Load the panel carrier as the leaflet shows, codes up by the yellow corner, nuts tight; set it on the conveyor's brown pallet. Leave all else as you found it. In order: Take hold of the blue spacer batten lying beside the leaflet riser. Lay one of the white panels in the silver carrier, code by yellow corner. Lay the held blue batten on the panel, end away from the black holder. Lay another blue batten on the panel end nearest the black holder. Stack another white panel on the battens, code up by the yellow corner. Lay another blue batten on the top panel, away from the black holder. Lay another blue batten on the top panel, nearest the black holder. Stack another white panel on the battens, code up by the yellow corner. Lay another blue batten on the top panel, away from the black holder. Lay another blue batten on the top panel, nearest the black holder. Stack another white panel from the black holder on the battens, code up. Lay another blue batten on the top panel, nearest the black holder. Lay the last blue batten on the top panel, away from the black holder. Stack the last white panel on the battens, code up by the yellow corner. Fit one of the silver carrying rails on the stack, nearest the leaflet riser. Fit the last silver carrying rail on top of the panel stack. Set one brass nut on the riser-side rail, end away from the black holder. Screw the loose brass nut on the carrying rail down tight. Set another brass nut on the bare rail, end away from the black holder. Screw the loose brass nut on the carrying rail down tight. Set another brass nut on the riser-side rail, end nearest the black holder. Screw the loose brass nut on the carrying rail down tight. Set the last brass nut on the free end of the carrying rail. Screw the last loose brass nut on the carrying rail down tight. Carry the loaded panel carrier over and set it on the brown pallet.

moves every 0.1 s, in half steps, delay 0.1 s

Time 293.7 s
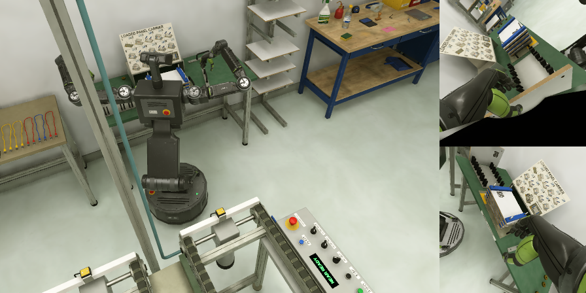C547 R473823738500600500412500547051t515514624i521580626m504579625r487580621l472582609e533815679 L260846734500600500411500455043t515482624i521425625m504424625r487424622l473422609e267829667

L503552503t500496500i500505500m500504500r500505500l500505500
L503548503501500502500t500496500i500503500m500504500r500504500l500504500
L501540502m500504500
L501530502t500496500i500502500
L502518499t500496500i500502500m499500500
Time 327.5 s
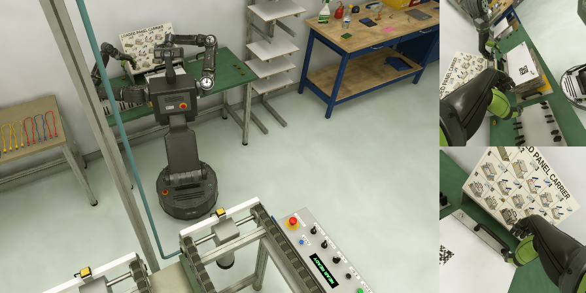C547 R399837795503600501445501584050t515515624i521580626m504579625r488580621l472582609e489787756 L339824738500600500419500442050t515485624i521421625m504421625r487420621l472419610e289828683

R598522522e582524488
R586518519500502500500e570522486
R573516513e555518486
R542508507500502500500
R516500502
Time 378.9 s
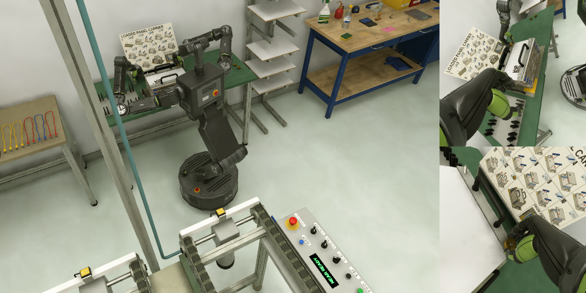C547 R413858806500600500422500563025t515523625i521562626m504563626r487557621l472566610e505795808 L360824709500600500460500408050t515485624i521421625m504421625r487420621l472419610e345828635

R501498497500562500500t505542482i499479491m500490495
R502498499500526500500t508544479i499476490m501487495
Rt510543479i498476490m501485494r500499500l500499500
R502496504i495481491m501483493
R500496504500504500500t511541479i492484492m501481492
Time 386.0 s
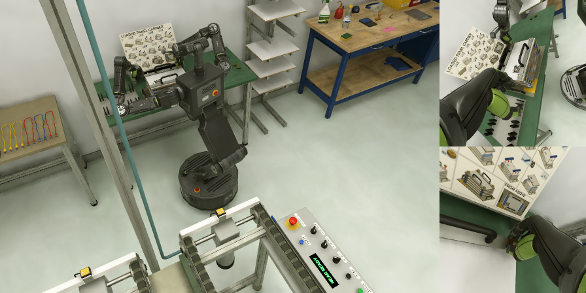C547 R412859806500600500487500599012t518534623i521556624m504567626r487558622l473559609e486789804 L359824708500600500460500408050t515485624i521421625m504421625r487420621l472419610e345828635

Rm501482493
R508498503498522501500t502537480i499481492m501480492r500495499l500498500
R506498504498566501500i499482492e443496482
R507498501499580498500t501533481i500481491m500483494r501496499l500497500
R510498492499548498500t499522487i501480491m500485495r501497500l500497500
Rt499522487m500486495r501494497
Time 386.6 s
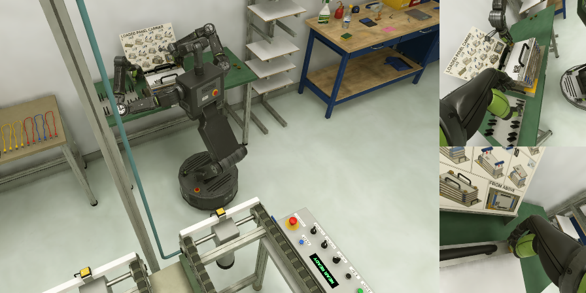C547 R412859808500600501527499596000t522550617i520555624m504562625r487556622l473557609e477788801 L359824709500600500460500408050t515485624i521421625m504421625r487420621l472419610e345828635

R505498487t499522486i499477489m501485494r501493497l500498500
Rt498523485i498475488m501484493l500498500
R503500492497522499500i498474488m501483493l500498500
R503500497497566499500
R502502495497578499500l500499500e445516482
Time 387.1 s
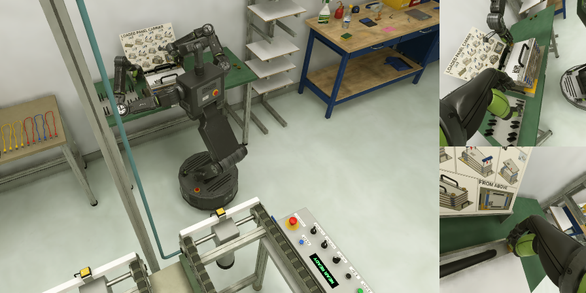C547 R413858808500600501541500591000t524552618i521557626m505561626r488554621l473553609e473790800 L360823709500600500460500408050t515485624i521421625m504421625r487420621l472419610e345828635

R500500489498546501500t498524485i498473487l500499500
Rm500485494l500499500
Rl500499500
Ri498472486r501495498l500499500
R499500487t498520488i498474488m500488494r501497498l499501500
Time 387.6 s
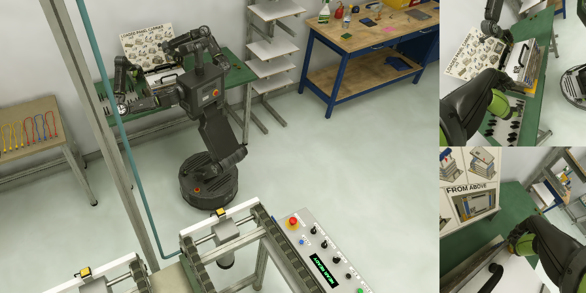C547 R413858809500600501565499576000t523552618i521557626m505559626r487555621l472552609e469790798 L360823709500600500460500408050t515485624i521421625m504421625r487420621l472419610e345828635

R502498495t495501498i499490495m499499497r500505500l497510501
R503492497500500500500t493475506i500512500m499513500r499518501l498521501
R503478497t493464506i500517500m499518500r499522501l500521500
R503474497500494500500t493465505i500517500m500517500r500517500l501514499
R504486498500482500500t495476502i500511500m500508500l501509499
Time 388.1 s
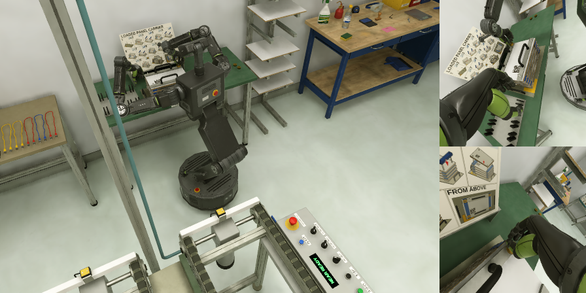C547 R413856809500600501565499576028t517528624i521570626m504573625r487573622l471573610e470789798 L360824708500600500460500408050t515485624i521421625m504421625r487420621l472419610e345828635

R503496503500472500500t498493500l502506499
R503498503500466500500t499500500
R503498501500466500500t500502500
R502496499500468500500
R504496498500468500500e524492505
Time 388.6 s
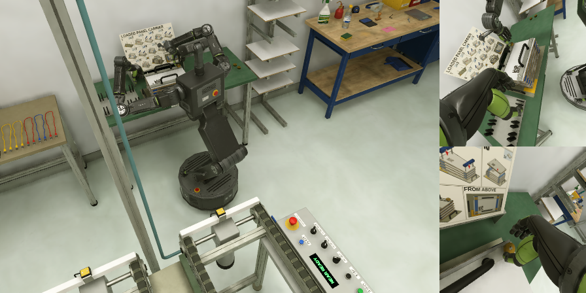C547 R413855809500600501541499591046t515516624i521577626m504577625r487578621l473580609e476788800 L360824709500600500460500408050t515485624i521421625m504421625r487420621l472419610e345828635

R504498498500466500500
R503498501501466502500
R503498501499468503500
R504498500498474501500
R504498498500486500500
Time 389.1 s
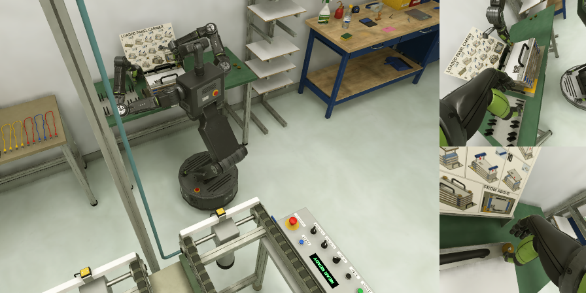C547 R413855809500600500512500599046t515516624i521577626m504577625r487578621l473580609e484788802 L360824708500600500460500408050t515485624i521421625m504421625r487420621l472419610e345828635

hold
hold
hold
hold
R508498492
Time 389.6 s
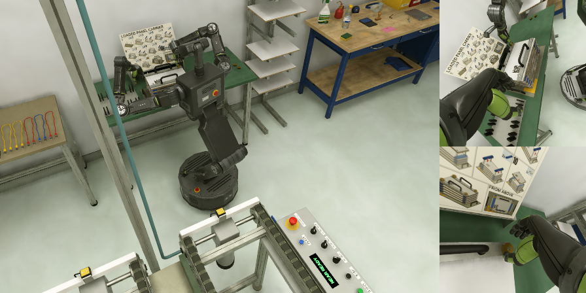C547 R413855809500600500508500600046t515516624i521577626m504577625r487578621l473580609e484787802 L360824708500600500460500408050t515485624i521421625m504421625r487420621l472419610e345828635

R511500485
R510508487
R505516496
R502520499
R502518499
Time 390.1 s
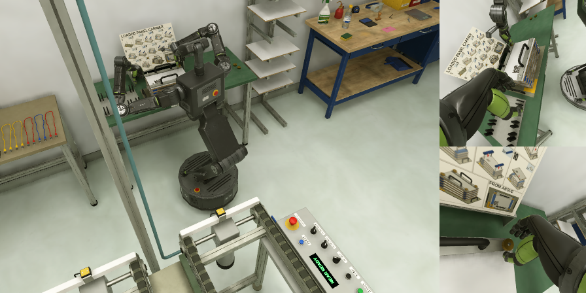C547 R415857807500600500508500600046t515516624i521577626m504577625r487578621l473580609e483789803 L360824708500600500460500408050t515485624i521421625m504421625r487420621l472419610e345828635

hold
hold
R504498500
Re498494496
hold
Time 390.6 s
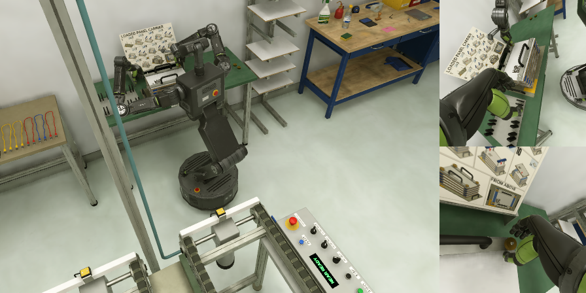C547 R415859807500600500508500600046t515516624i521577626m504577625r487578621l473580609e483789803 L360824708500600500460500408050t515485624i521421625m504421625r487420621l472419610e345828635

R502498499
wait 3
R502498499
hold
hold
R503498501
hold
Rt500505500i500493499m500495500r500495500l500494500
hold
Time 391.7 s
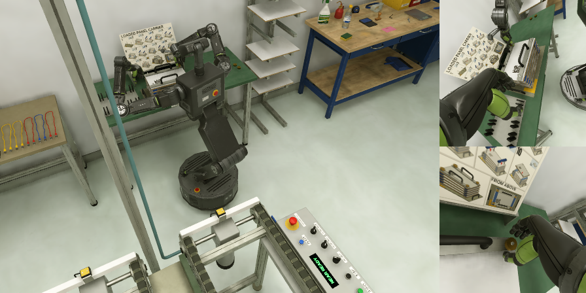C547 R414859807500600500508500600046t515516624i521577626m504577625r487578621l473580609e483788803 L360824708500600500460500408050t515485624i521421625m504421625r487420621l472419610e345828635

Rt500505500i500494500m500495500r500495500l500494500
Rt500504500i500496500m500495500r500495500l500495500
Rt500504500i500496500m500495500r500495500l500495500
Rt500504500i500495500m500495500r500495500l500495500
Rt500501500i500495500m500495500r500495500l500495500
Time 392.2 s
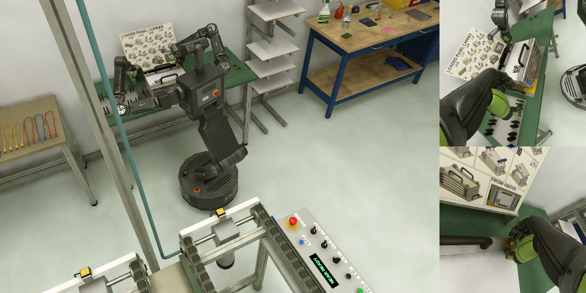C547 R414859807500600500508500600030t515522624i521567625m504568625r487569621l473570609e483788803 L360824708500600500460500408050t515485624i521421625m504421625r487420621l472419610e345828635

Rt500499500i500495500m500495500r500495500l500495500
Ri500495500m500495500r500495500l500496500
Ri500495500m500495500r500495500l500496500
Ri500499500m500495500r500495500l500496500
Ri500501500m500495500r500495500l500496500
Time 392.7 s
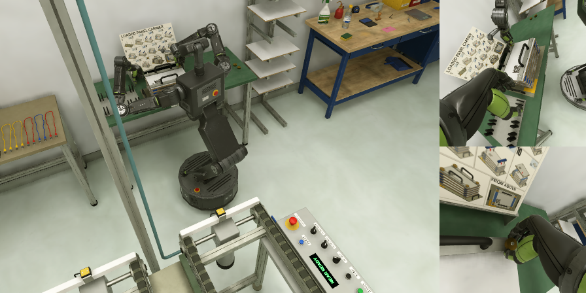C547 R414859807500600500508500600025t515521625i521561626m504561626r487561622l473563609e483788803 L360824709500600500460500408050t515485624i521421625m504421625r487420621l472419610e345828635

Rt502518496i500491497m500496498r500495500l500494500
Rt503532490i499483494m501493496
Rt503534488i499482493m501492495
Rt503531489m501490495
Rt503532488i499480492m501488495r500498500l500499500
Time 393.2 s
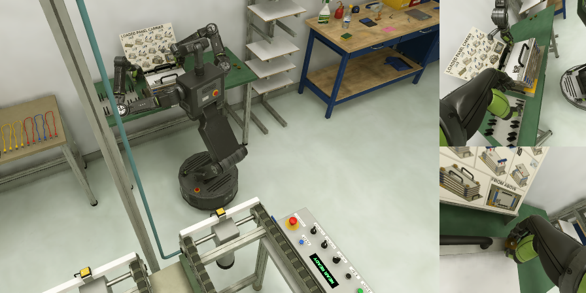C547 R414859807500600500508500600020t516526624i521560625m504561625r487555622l473556609e483788803 L360824708500600500460500408050t515485624i521421625m504421625r487420621l472419610e345828635

Rt503533488
Rt503534487i499479492
R503498501498526501500t503535486i499479491m500487494
R503500501498570501500
R502500499499576498500t504538483i498478490
R504498498499542498500t509542481i498477490m501484493
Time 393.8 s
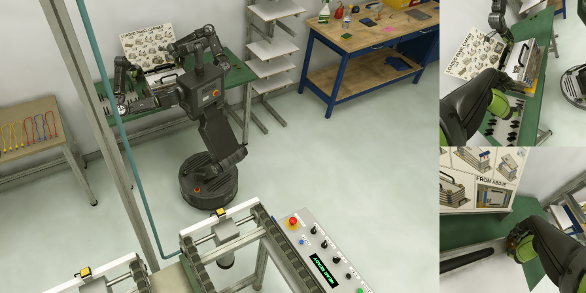C547 R414859807500600500544500590019t510526624i522558625m504563626r487554622l473556609e475790800 L359824708500600500460500408050t515485624i521421625m504421625r487420621l472419610e345828635

Rt511542480m501482492
Rt513542480i498477489
Rm500481491
Rt506523493i499488495m500490496
Rt499500500i499500500m501500500
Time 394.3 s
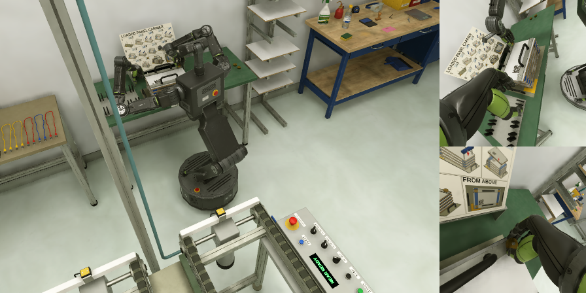C547 R414859807500600500548500588019t510526624i522558625m504563626r487554622l473556609e474790800 L360824708500600500460500408050t515485624i521421625m504421625r487420621l472419610e345828635

Rt499498500i499502500m501502500r500502500l500502500
Rt499496500i500504500m500504500r500505500l500505500
Rt501492499i500512499m500510499r500517500l500513500
Rt504487500i500520499m499514499r500521500l499517501
Rt504493500i499516499m499510499
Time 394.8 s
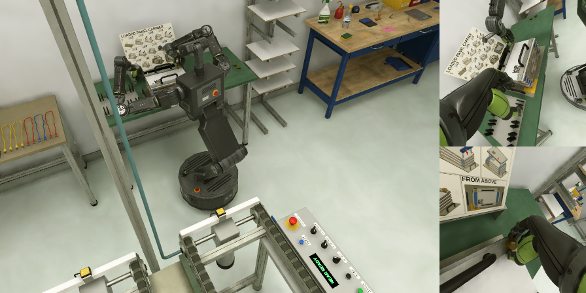C547 R414859807500600500548500588040t511517624i521572625m505573625r487569622l473568609e474790800 L360824708500600500460500408050t515485624i521421625m504421625r487420621l472419610e345828635

R502500499t504498501i500507500m499504500r500509500l500512500
Rt502502500i500499500
hold
R504486500t501501500e500488496
R506464500
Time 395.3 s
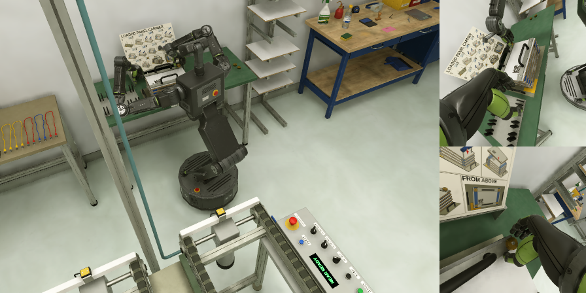C547 R414859807500600500548500588047t515516624i521578625m504577625r487577622l473580610e474789800 L360824709500600500460500408050t515485624i521421625m504421625r487420621l472419610e345828635

R517450504
R536448513500498500500
R561460527500494500500
R583478539500492500500
R595492547500492500500e602500516
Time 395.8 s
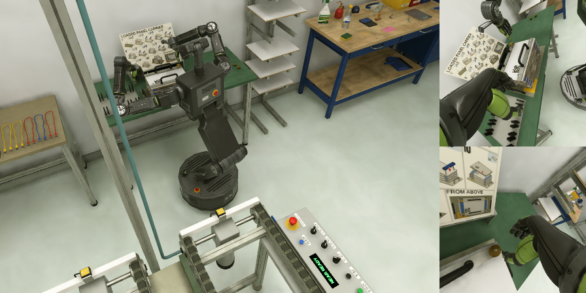C547 R426848812500600500545500589047t515516624i521577625m504577625r487577622l473580609e489785802 L360824708500600500460500408050t515485624i521421625m504421625r487420621l472419610e345828635

R599496550500492500500e607506512
R599498550502490499500e610518509
R599498550502490499500e612526504
R599498550500490500500e613534497
R599498550500490500500e608540490
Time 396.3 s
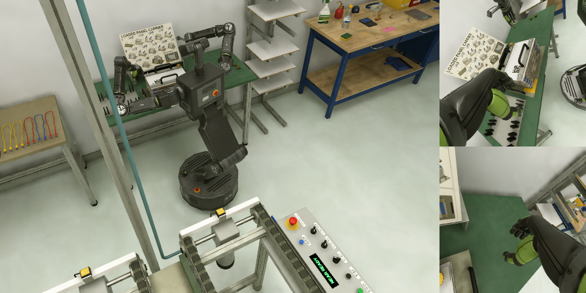C547 R452848826500600500536501593047t515516624i521577625m504577625r487577622l473580609e520790804 L360824709500600500460500408050t515485624i521421625m504421625r487420621l472419610e345828635

R600500549502490499500e605546483
R600498549502492499500
R599498550502492499500
R596498549501490497500
R598500548501490497500
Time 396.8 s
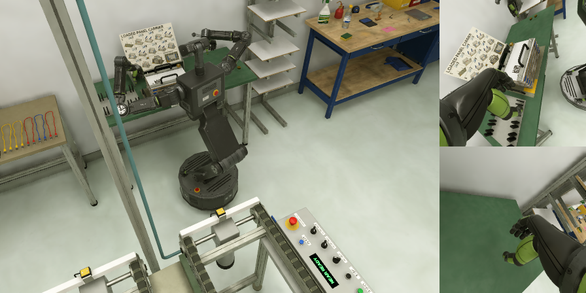C547 R479848840500600500528500596047t515516624i521577625m504577625r487577622l473580609e546806797 L360824709500600500460500408050t515485624i521421625m504421625r487420621l472419610e345828635

R600498549502492499500
R600498548500492500500
R600498548499490498500
R597500547501490497500
R598500548502490499500
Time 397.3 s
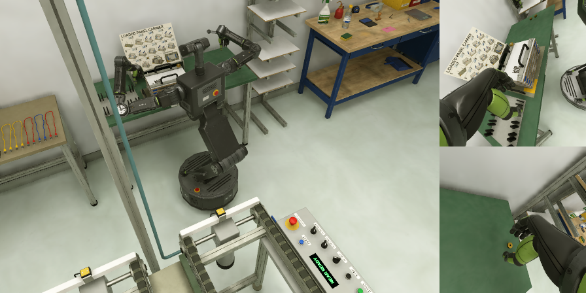C547 R505848854500600499519501598047t515516624i521577625m504577625r487577622l473580609e560824787 L360823709500600500460500408050t515485624i521421625m504421625r487420621l472419610e345828635

R592514544502492499500
R581540538502492499500
R562566529501492497500e513544475
R540586518501494497500
R524598512502496499500
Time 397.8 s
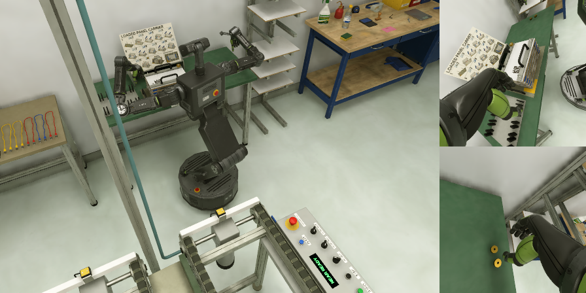C547 R524862864500600499511501599047t515516624i521577625m504577625r487577622l473580609e565835780 L360823709500600500460500408050t515485624i521421625m504421625r487420621l472419610e345828635

R521600509502496499500
R516590508e511500485
R510576504e510482492
R507550501e506480498
R502520499
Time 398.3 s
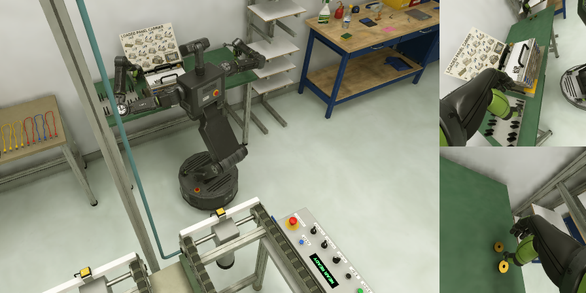C547 R528885866500600500509500600047t515516624i521577625m504577625r487577622l473580609e568835777 L360823709500600500460500408050t515485624i521421625m504421625r487420621l472419610e345828635

hold
R499496498500498500500
R499496498
hold
R497508497
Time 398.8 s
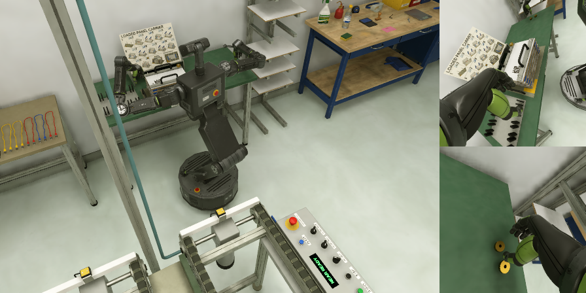C547 R528885866500600500509500600047t515516624i521577625m504577625r487577622l473580609e568834777 L360823709500600500460500408050t515485624i521421625m504421625r487420621l472419610e345828635

R494528492502502499500e501490502
R494542492e503480501
R495544493e500482504
R498540496e497484508
R500534500e493484514
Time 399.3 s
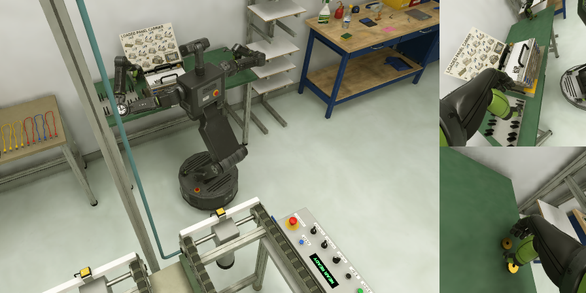C547 R527895865500600500510500600047t515516624i521577625m504577625r487577622l473580609e567831778 L360823709500600500460500408050t515485624i521421625m504421625r487420621l472419610e345828635

R500522500e495490509
R499508498e499496503
hold
Rt501501501
hold
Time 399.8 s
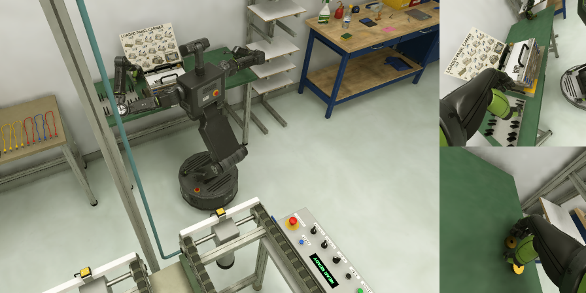C547 R527898865500600500510500600046t515516625i521577625m504577625r487577622l473580609e567829779 L360823708500600500460500408050t515485624i521421625m504421625r487420621l472419610e345828635

R499500498t500505501i500496501m500495500r500495500l500496500
R499496498t500505500
Rt501506500i500496501m500495500r500495500
R500496500t501506500i500494500m500495500r500495500l500496500
Rt500505500i500493500m500495500r500495500
Rt500505500i500493500m500495500r500495500l500496500
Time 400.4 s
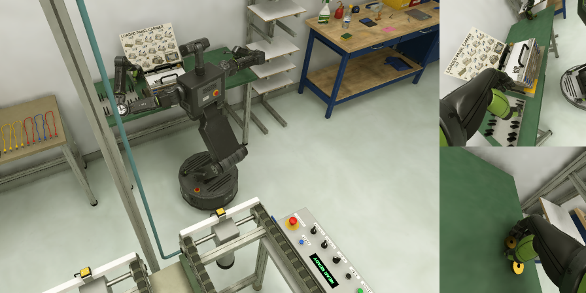C547 R527898865500600500510500600030t515524625i521569626m504569625r487569622l473574609e567829779 L360823709500600500460500408050t515485624i521421625m504421625r487420621l472419610e345828635

Rt500506500i500493500m500495500r500495500l500496500
Rt500506500i500493500m500495500r500495500l500496500
Rt500501499i500498499m500495500r500495500l500495500
Rm500495500r500495500l500495500
Rm500494500r500495500l500495500
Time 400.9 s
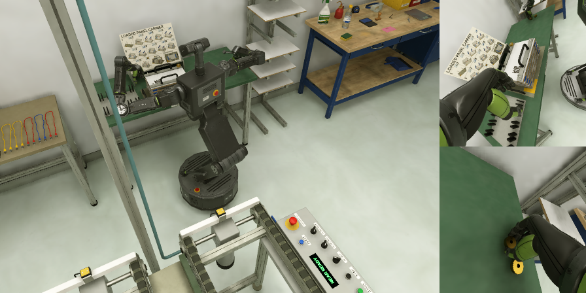C547 R527898865500600500510500600023t515525625i521565626m504562626r487562622l473567610e567829779 L360823709500600500460500408050t515485624i521421625m504421625r487420621l472419610e345828635

Rt500506499i500496499m500500499r500495500l500492500
Rt501511498i500494499m500500499
Rt501512498i500494499
Ri499493499m500498499
Rm500497499
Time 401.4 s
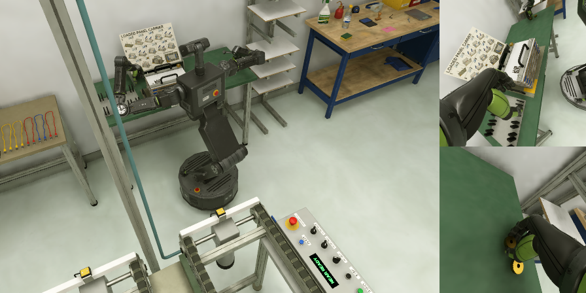C547 R527898865500600500510500600021t515527625i522565626m504563625r487557622l473559610e567829779 L360823709500600500460500408050t515485624i521421625m504421625r487420621l472419610e345828635

Ri499492498
hold
hold
R498498496t501511498
Rt501511497
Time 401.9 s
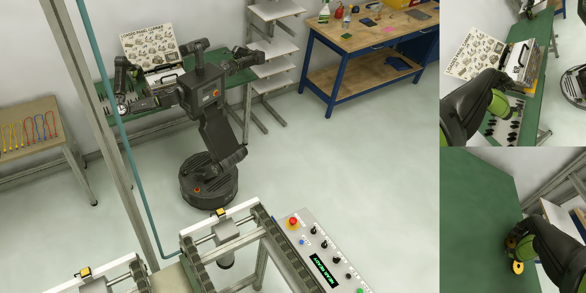C547 R527898865500600500510500600021t515527625i521565626m504562625r487557622l473559610e567829779 L360823709500600500460500408050t515485624i521421625m504421625r487420621l472419610e345828635

hold
hold
R496472500500498500500i500491498
R488444503500496500500t500511497
R473428507500490500500t500512497
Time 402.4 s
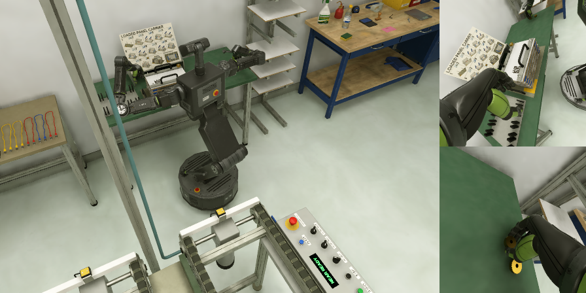C547 R526892865500600500508500600021t515527624i521565626m504562625r487557622l473559610e567829778 L360823709500600500460500408050t515485624i521421625m504421625r487420621l472419610e345828635

R457426511500484500500i499491497
R440422518500478500500t501513497m501497498
R433422521500474500500
R431422522500474500500t502512497
R430420520500474500500
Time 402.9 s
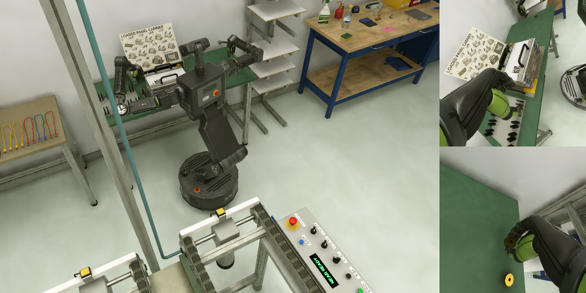C547 R511872870500600500488500599021t514527624i521565626m504562625r487557622l473559610e562825785 L360823709500600500460500408050t515485624i521421625m504421625r487420621l472419610e345828635

R430420520500474500500
R430420520500474500500
R432424519500474500500
R436432518500474500500e452464537
R450460514501480502500e465470525
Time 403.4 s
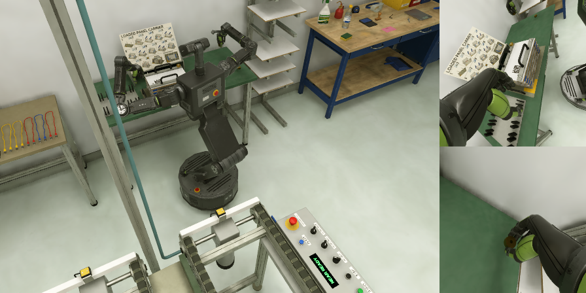C547 R492852876501600500463500593021t515527624i521565626m504562625r487557622l473559610e550817796 L360823709500600500460500408050t515485624i521421625m504421625r487420621l472419610e345828635

R467488509501488502500
R484502504
R496500500500498500500
hold
hold
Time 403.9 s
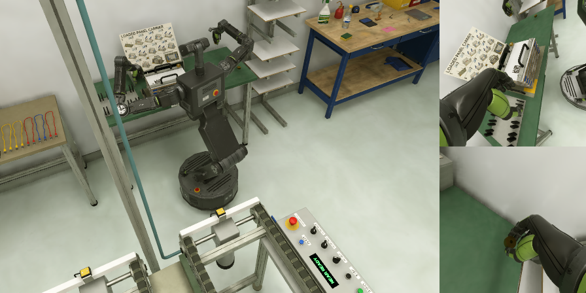C547 R487851877500600500458500591021t515527624i521565626m504562625r487557622l473559610e547815798 L360823709500600500460500408050t515485624i521421625m504421625r487420621l472419610e345828635

hold
B499504500
B496511500
B493520500
B490528500
B487535500
